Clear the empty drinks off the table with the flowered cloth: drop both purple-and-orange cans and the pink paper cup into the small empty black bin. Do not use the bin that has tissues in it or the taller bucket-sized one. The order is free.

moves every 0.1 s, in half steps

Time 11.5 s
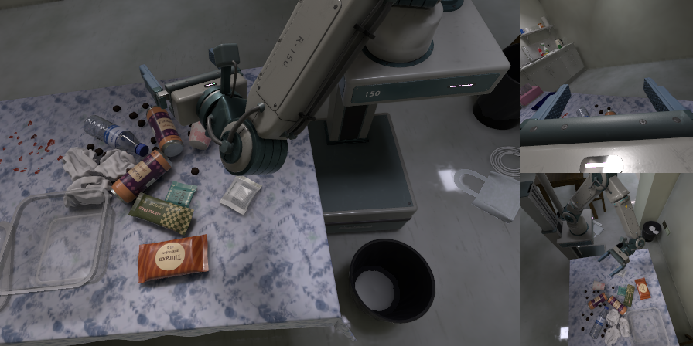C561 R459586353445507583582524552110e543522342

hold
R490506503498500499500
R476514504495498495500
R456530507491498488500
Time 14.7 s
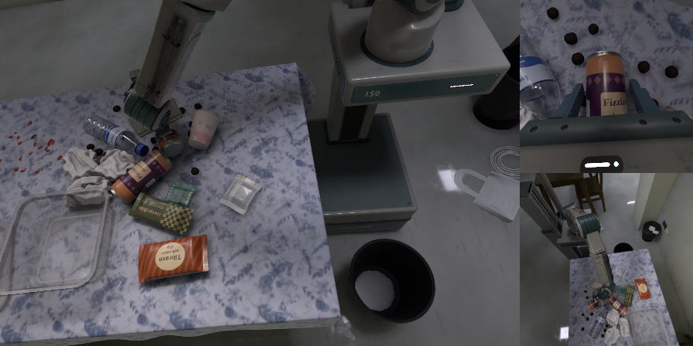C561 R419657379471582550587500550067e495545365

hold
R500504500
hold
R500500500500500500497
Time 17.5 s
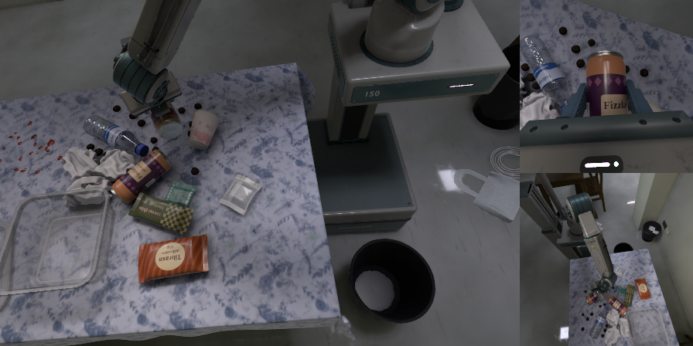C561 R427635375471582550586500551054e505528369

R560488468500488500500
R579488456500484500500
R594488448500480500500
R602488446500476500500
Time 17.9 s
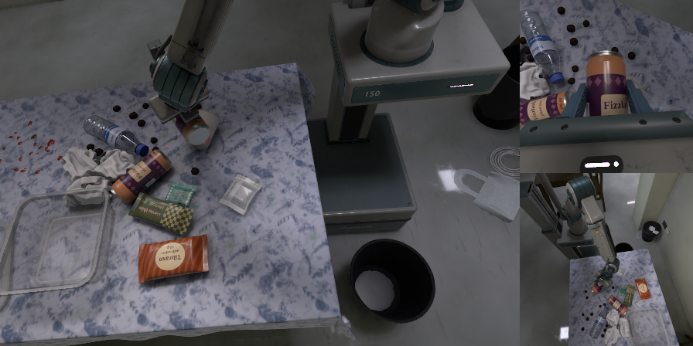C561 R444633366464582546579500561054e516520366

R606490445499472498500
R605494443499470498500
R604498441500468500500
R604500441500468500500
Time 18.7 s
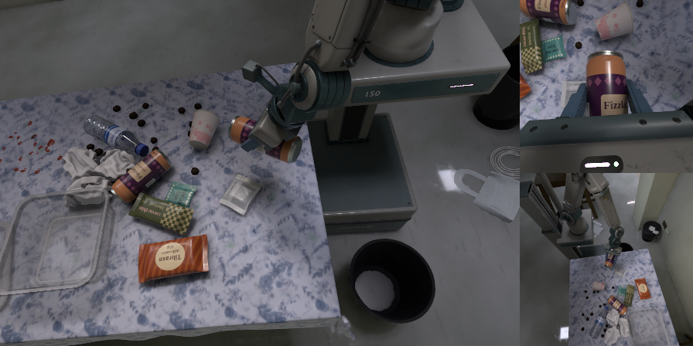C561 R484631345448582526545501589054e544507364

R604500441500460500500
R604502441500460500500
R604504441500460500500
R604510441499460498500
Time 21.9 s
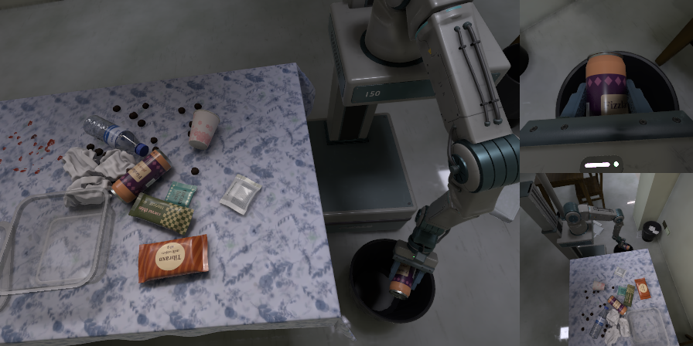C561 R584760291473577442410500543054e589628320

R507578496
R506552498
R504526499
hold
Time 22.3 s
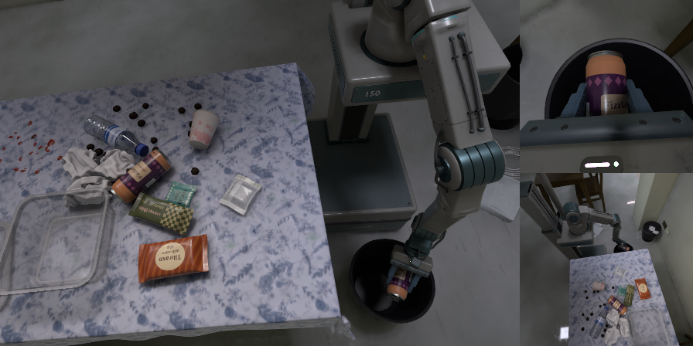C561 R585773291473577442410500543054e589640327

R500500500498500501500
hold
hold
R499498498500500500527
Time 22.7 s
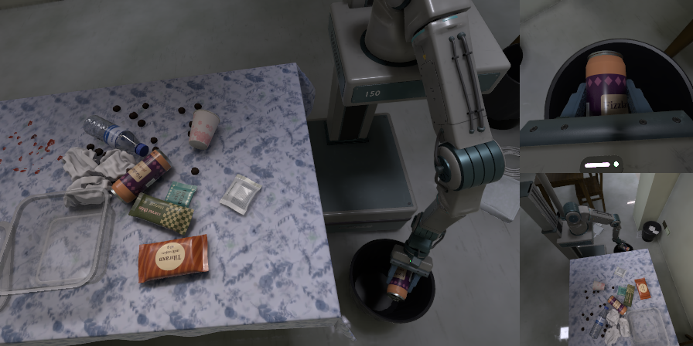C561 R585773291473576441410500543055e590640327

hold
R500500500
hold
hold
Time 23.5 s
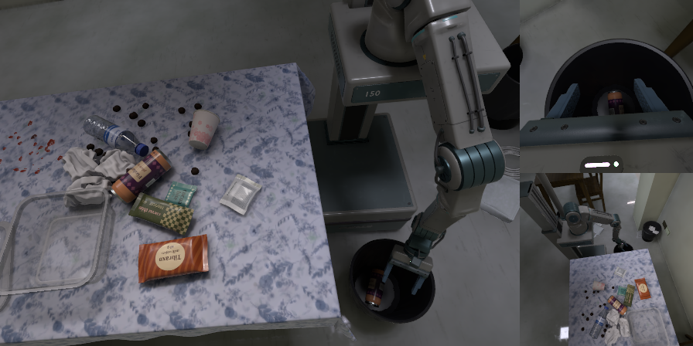C561 R585773290473576442410500543081e590640327

hold
R498486501
R497468503502498499500
R492438502
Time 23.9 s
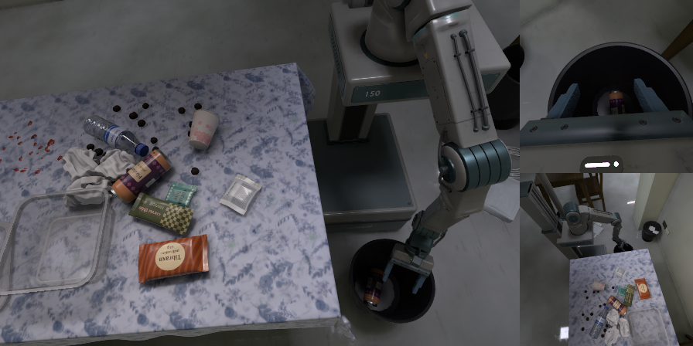C561 R584768291473577442409500542081e590637325

R490414503e492414453
R487396499e487398452
R484390500500498500500
R484384500
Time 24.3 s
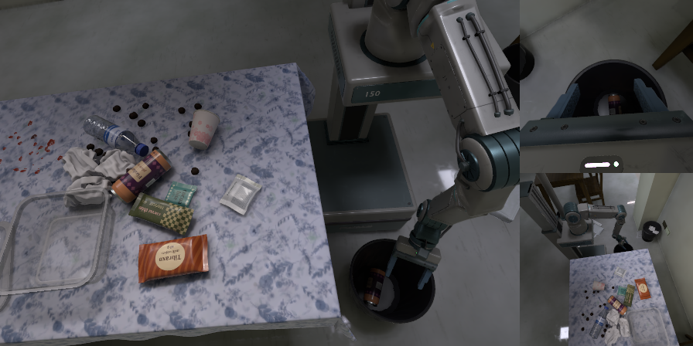C561 R582747291474577441409500541081e588617316

R482384503500498500500
R480384501500496500500
R478386502501496502500
R477386500501496502500
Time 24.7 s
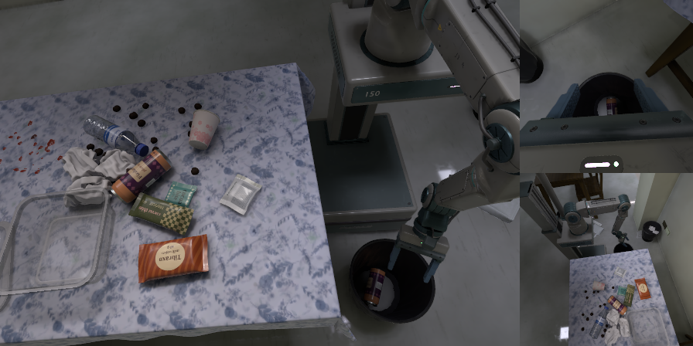C561 R578723291476577441408500538081e585594311

R475386500500496500500
R473386501500496500500
R474386503500496500500
R472388503500496500500
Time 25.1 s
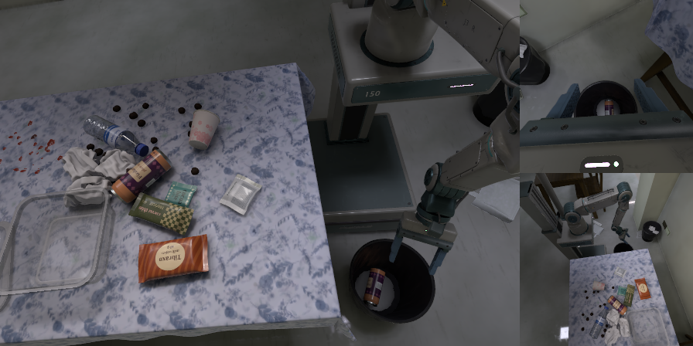C561 R574703291478577440407500536081e581570312

R466390503500494500500
R460392504501494502500
R453392504501496502500
R450396505500496500500
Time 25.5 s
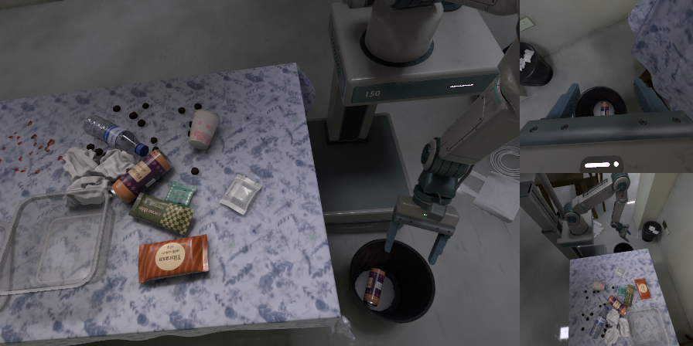C561 R566680292479577440405500532081e573547320

R444400507500494500500
R434404509500494500500e405406571
R430408510500496500500e363416584
R422418510500496500500e346432597
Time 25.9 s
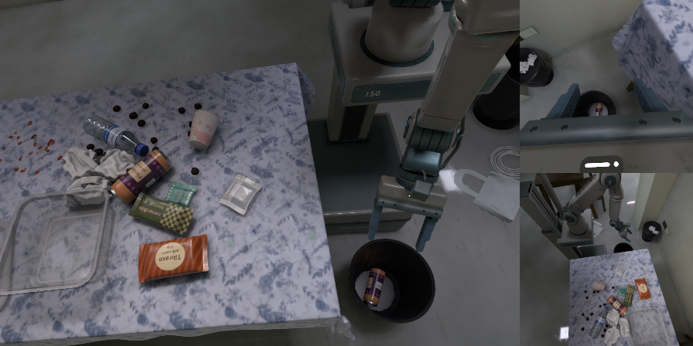C561 R551658294482577439404500529081e555527334

R423426512500494500500e359446608
R424434516e375458614
R420438519500496500500e392466617
R415446522500496500500e406476620
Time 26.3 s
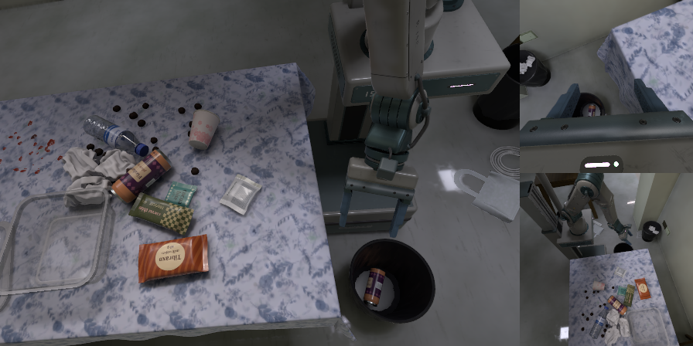C561 R538646297484577439403500526081e529518356

R410452526e417484623
R405456531500496500500e426492625
R401460539e434498627
R398466546498496501500e444504626
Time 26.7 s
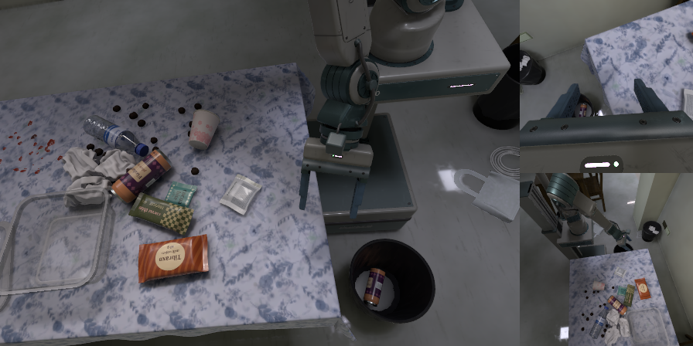C561 R519637303485577438403500523081e514515382

R398474552e456510621
R400480560499498498500e464512615
R403486565e473516610
R405492571e478520605
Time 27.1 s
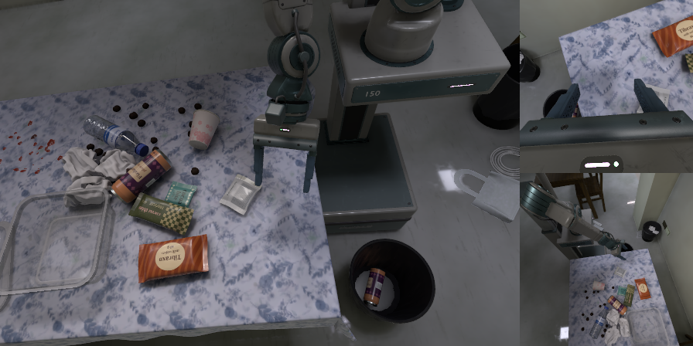C561 R499632314487577438402500521081e506517405

R411498577e487522599
R416498582e495520592
R419500585e504516584
R424502588e511510572
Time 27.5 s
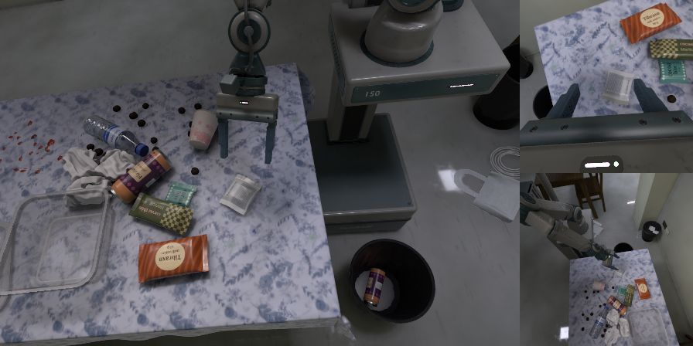C561 R479631333487577437402501521081e505521424

R429502591
R432502595e519498542
R437506597e520492528
R439510599e516492514
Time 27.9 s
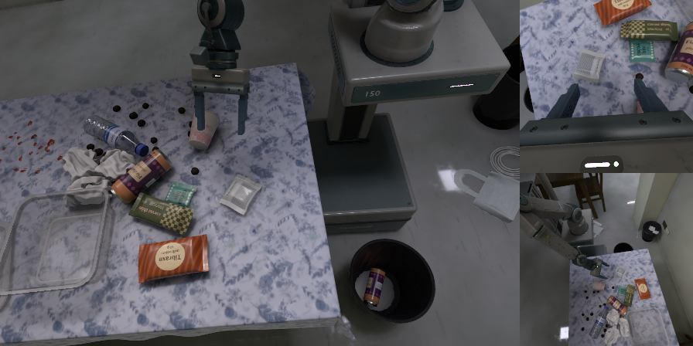C561 R467632350487577437402501521081e509521434

R441512598e509496510
R443512598e502504516
R446516593e497508511
R455516580
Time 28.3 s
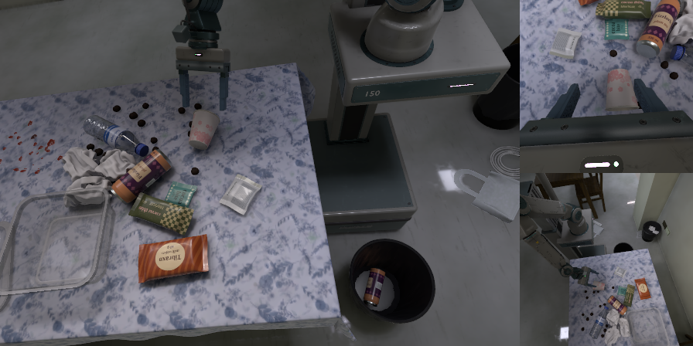C561 R453635372487577437402501521081e510522437

R468512558
R481508538
R491504519
hold
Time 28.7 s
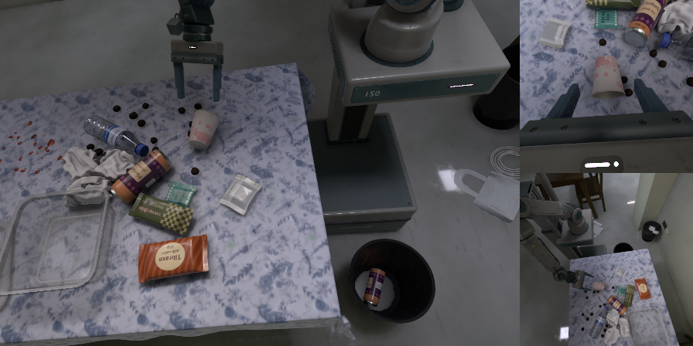C561 R450637378487577437402501521081e509523439

hold
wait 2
R499510488502500499497
R496524476504500501496
R492542463508498500500
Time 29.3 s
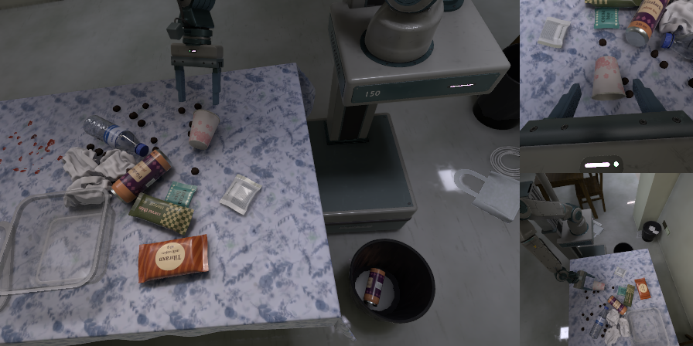C561 R449639376487578438402500521077e507525438

R491556457512498499497e453522448
R491564457e450532453
R492564461504500499497e454544475
R493554473e464544495
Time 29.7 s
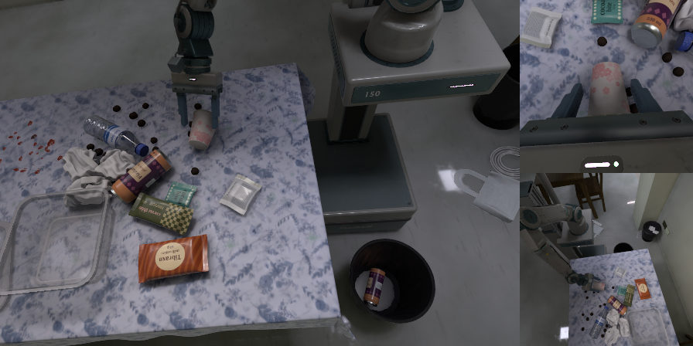C561 R448650368488581442402500520071e497531430

R495540481500500500497e473536501
R498530486
R498524492
R499514496
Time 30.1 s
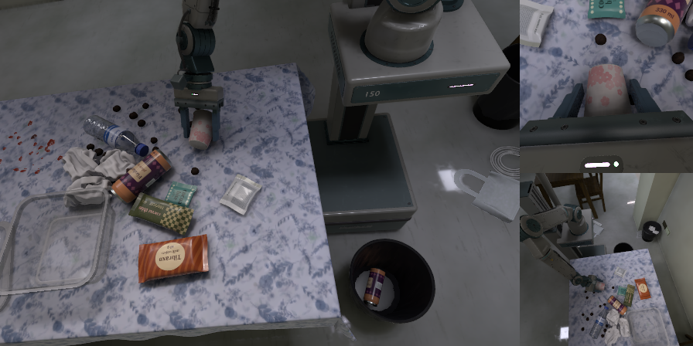C561 R447658364488581442402500520068e493538430

R499504498
hold
R502500499500500500497
R500500500500500500496
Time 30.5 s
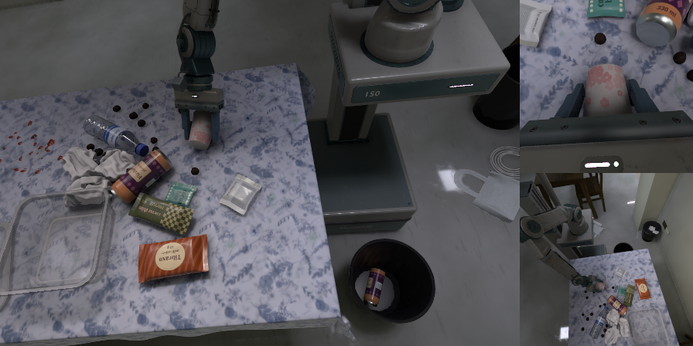C561 R447659364488581442402500520064e492538430

hold
R500498500500500500497
hold
R502500499500500500497
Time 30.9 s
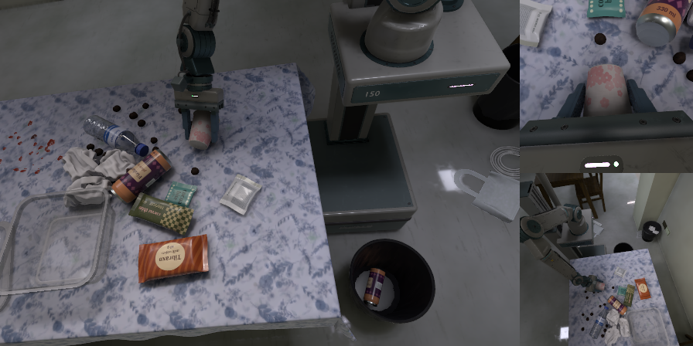C561 R447659364488581442402500520059e492538430

hold
R500500500500500500497
hold
hold
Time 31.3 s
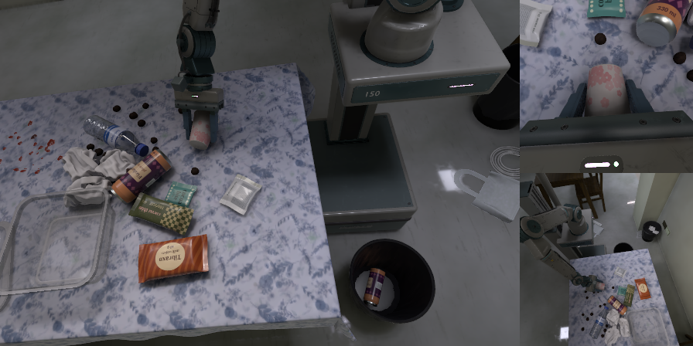C561 R447659364488581443402500520056e492538430

R500498500500500500497
R500486500
R500468500
R502444499500500500497
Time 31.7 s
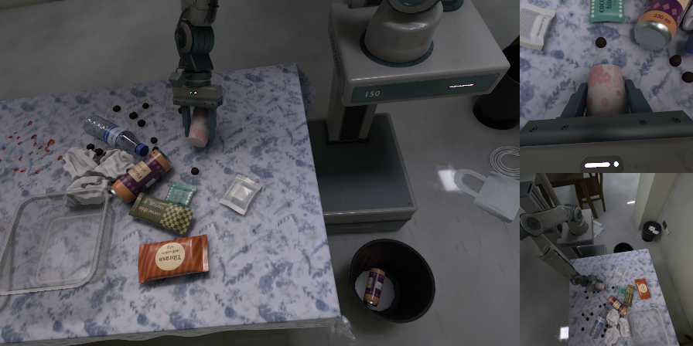C561 R447655364488581442402500520053e494536429

R503428497
R513420493
R526424487
R531442484500500500497
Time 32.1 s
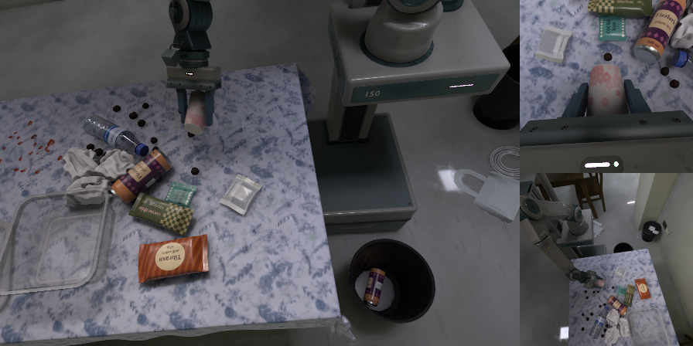C561 R450639363488581443402500520051e503523424

R529464484500500500496
R516484492
hold
R500500500
